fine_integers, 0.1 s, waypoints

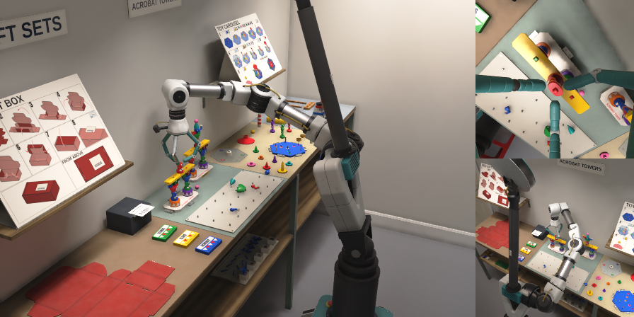R 694 49 142, 0 0 -100, 28 -96 0, 28, tips 0 -21 167, 18 10 168, -18 11 167. Camera -229 1682 1002, 35 -84 -40, -92 -39 0
69401,4892,14165,31103,4406,-22,2840,0,-2053,16746,1816,998,16761,-1765,1053,16748

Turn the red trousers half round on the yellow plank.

69391,4878,12549,31053,4492,35,2844,0,-2005,16653,1802,1092,16776,-1783,1071,16760
